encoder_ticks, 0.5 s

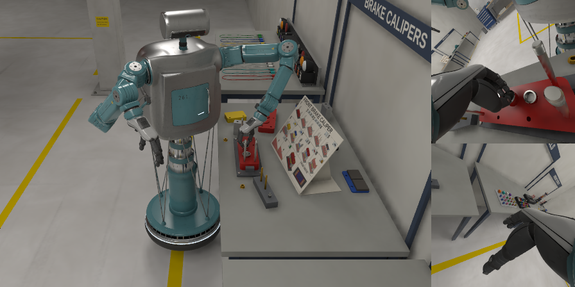R joints 73 47 -23 85 58 -96 4, 582 -387 318, 0 0 -100, 98 18 0, 96, tips 15 -12 123, 21 106 124, 4 106 125. L joints -63 131 38 119 125 -22 -60, 372 167 77, 1 -1 -100, 0 100 -1, 8, tips 16 -38 122, 23 -61 124, 6 -60 123. Torso joints 299. Base. Camera 1670 -779 1074, -73 44 -53, 51 86 1
2876,2584,1784,3013,2706,952,2097,96,15,-12,123,21,106,124,4,106,125,1333,3534,2477,3398,3469,1801,1371,8,16,-38,122,23,-61,124,6,-60,123,299,0,0,2048

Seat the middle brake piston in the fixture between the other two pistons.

2884,2578,1779,3007,2702,950,2097,96,15,-12,123,21,106,124,4,106,125,1284,3540,2483,3363,3486,1811,1325,0,16,-40,121,23,-58,124,6,-59,124,297,0,0,2048
